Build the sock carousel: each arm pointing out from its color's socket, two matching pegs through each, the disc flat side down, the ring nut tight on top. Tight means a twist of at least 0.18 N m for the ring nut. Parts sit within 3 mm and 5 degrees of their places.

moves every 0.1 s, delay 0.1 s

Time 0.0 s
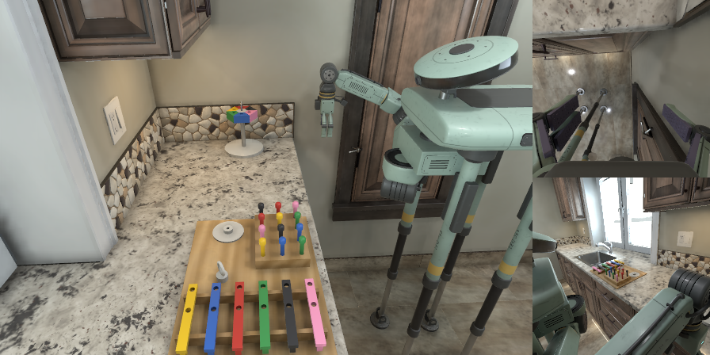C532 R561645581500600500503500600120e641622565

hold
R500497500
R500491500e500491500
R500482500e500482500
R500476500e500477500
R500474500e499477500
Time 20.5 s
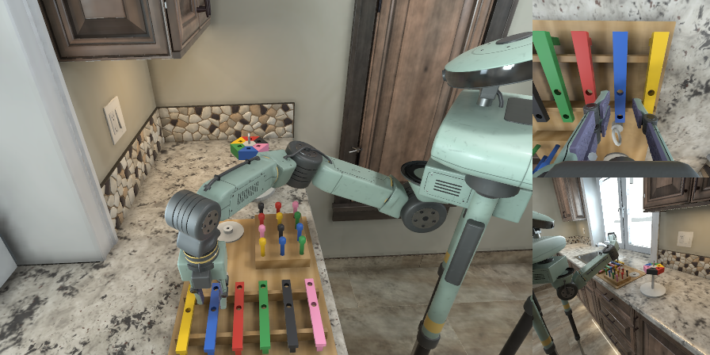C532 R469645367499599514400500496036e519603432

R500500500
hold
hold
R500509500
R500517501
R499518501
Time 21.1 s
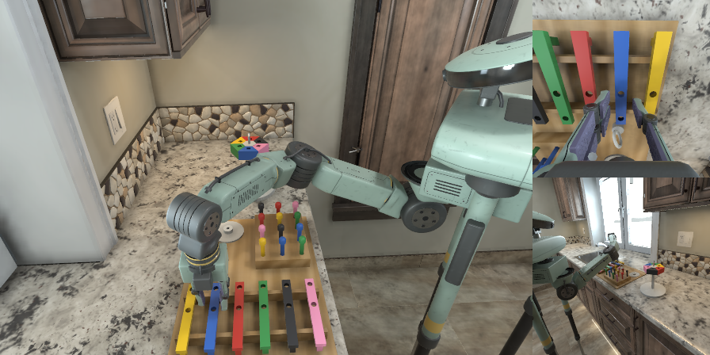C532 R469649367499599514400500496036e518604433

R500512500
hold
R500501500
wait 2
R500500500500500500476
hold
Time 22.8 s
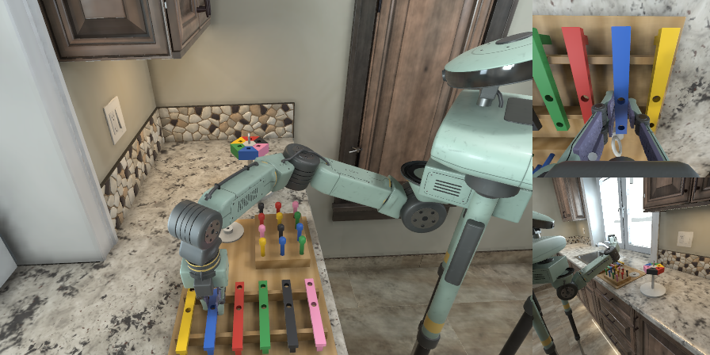C532 R469648368499599514400500496019e519603433

R500482500
R500491500
hold
hold
R501494505500506500500
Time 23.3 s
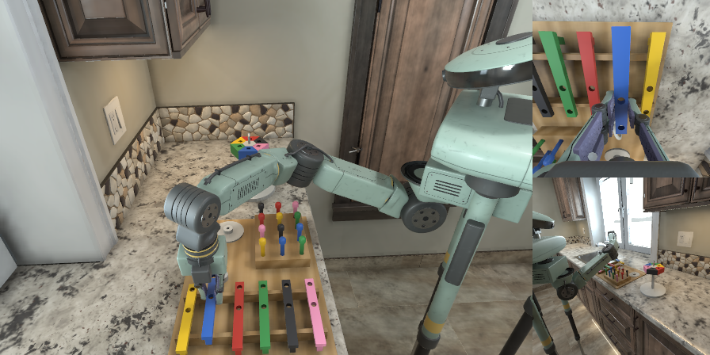C532 R469642368499599514400500496019e520601431

R502487512500512500500
R502481519499517501500
R502479524499521501500e506486518
R503479527499525501500e508484520
R503479527499526501500e509486522
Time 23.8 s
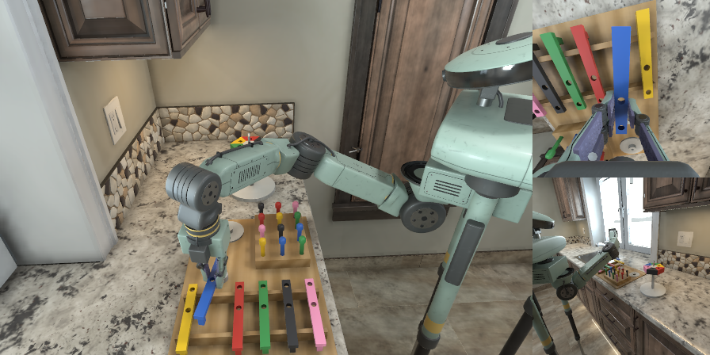C532 R470633376502599513403499525019e523596439

R503480528498527501500e509487524
R503481527497527502500
R502483526497526502500
R502484526497526501500
R502485526497526501500e506499524
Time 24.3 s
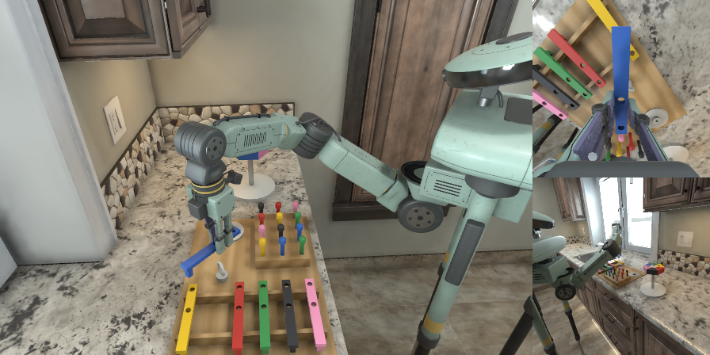C532 R472623391503600506427498569019e528590452

R502485527497527502500
R502487527497527501500
R503487527496527501500e508502526
R503488526496526501500
R501489526496526500500
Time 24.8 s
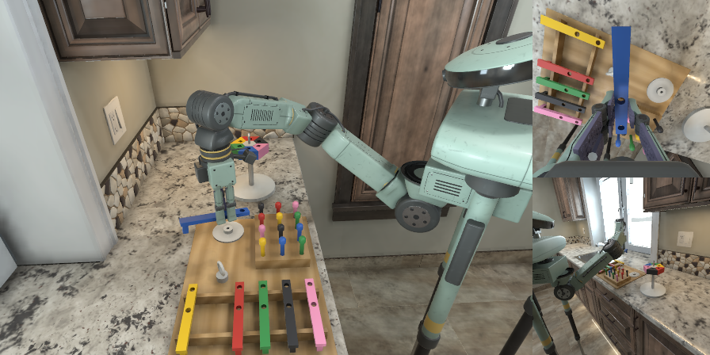C532 R475615406501600498470502595019e534590466

R502489526495527500500
R502489526495527500500e513500524
R502489528495527500500e510504523
R502490528495526499500
R502491528496526499500
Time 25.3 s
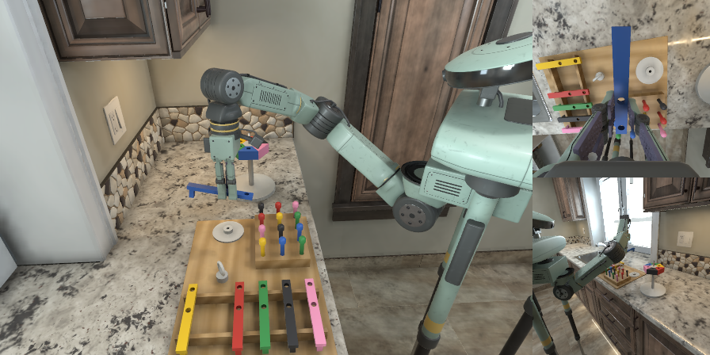C532 R476609420497599489520511597019e541590479

R502492528496526498500
R502492528496526498500
R502493529496526498500e512504518
R502493529496526497500e511505517
R502494531496527496500
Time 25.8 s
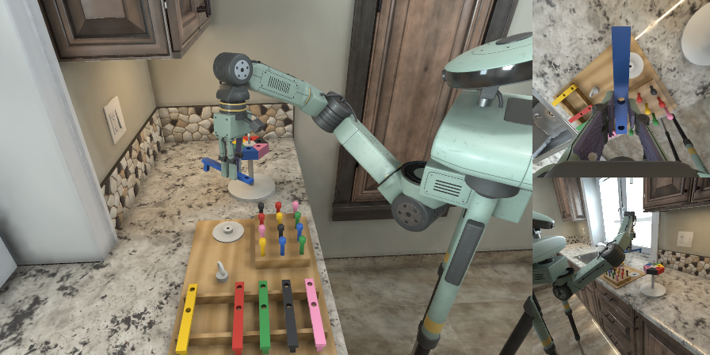C532 R478605436493598483564517575019e549590488

R502494531497526496500
R502495532498526496500
R502497533499526495500
R502498534500526493500e515493505
R503501535501526492500
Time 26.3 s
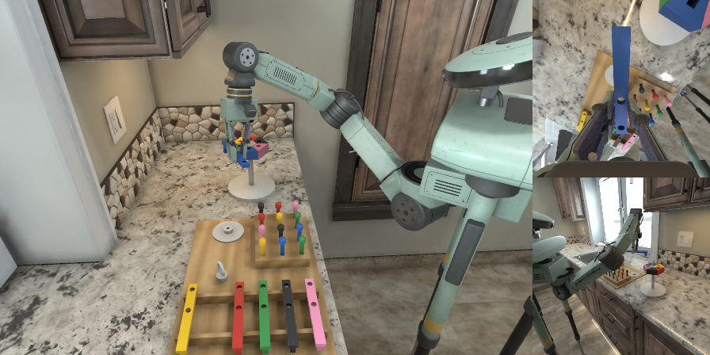C532 R480603453493598482593513533019e557588493

R503504533502523493500
R502508525503518494500
R501510517503514494500
R500509509502508496500
R500507503501503499500
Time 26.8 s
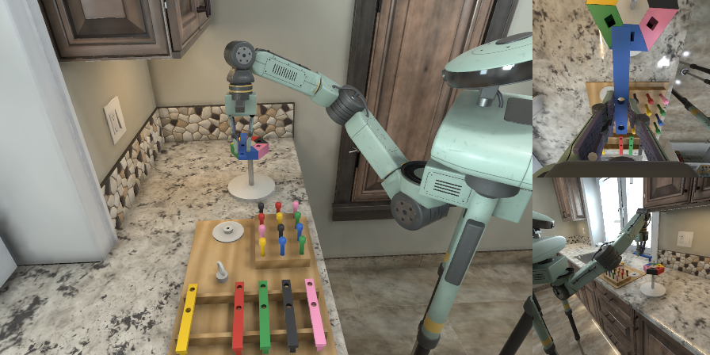C532 R482606467500599486600500498019e560587495

R500505500
hold
R500501500500500500500
hold
R500500500
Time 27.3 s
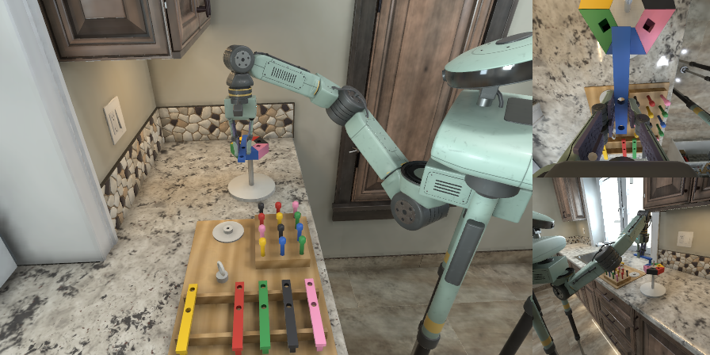C532 R482608467500599487600500497019e560588495

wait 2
R503500500
R505500501
R505499501
hold
R501500500
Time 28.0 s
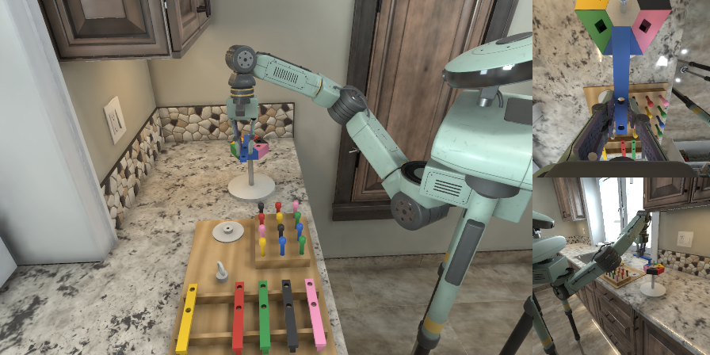C532 R483608467499599487600500497019e562588496

hold
hold
R501502500499500500500
R502504499
R501505500499499500500
R500505500e502500501
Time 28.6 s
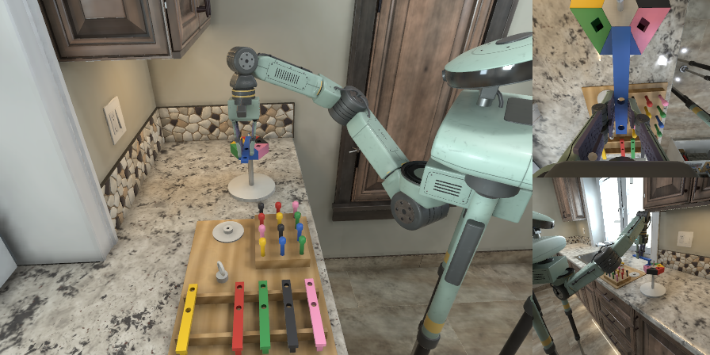C532 R484609467500599486600500497019e562589497

R500509500
R500513500
R500514500
R500511499
R500505499
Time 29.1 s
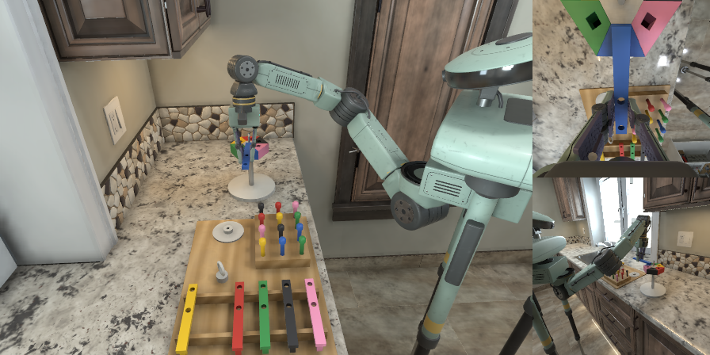C532 R484615467500599486600500498019e563591500

hold
hold
R500500500500500500517
hold
hold
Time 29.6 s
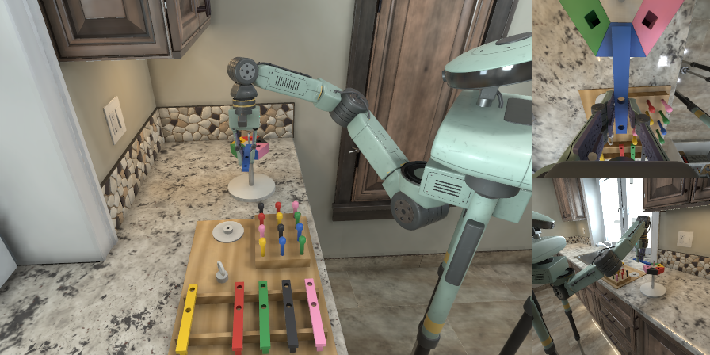C532 R484615467500599486600500498026e563591500

R500500500
hold
hold
R501495499
R501485498
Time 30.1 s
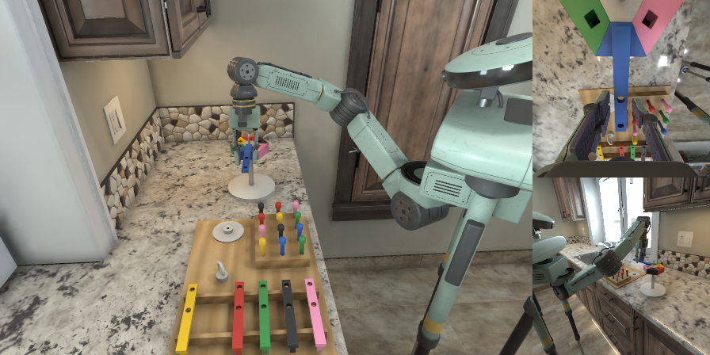C532 R484615467500599486600500498036e563591499

R504480487499500500500e495496494
R508483470498500500500e491500495
R512491457497499500500
R514500451497499499500
R516505448496499499500e488509498
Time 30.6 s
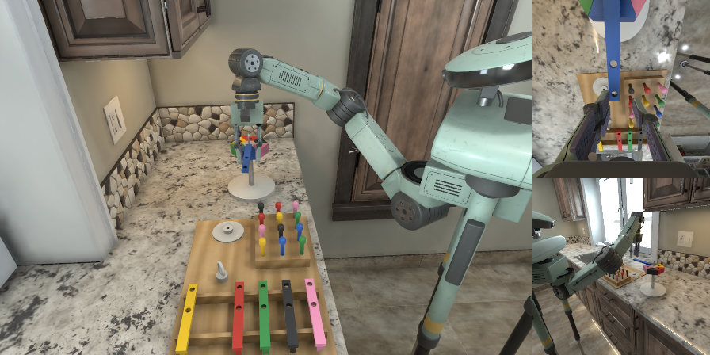C532 R488608450500598482600500498036e560589497

R516508448495499500500e486513499
R515511449495499500500e489508497
R516513448495499500500e489504494
R516515448495499500500
R515517449495499499500e480515493
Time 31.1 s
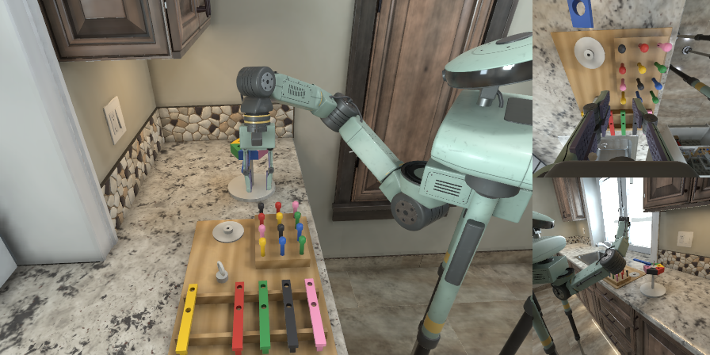C532 R495614422500597475600500500036e554593495

R514517451495499499500e477517491
R514518451495498500500e481510489
R515519451495499500500
R515520451495499500500
R514522452496499500500
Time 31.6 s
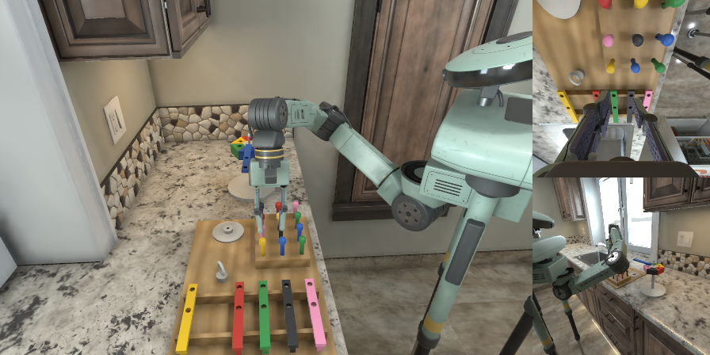C532 R502624394501594467600500503036e543598489

R514524452496499499500
R514524454496499499500
R512526457e486500479
R510525463
R508522473499500501500
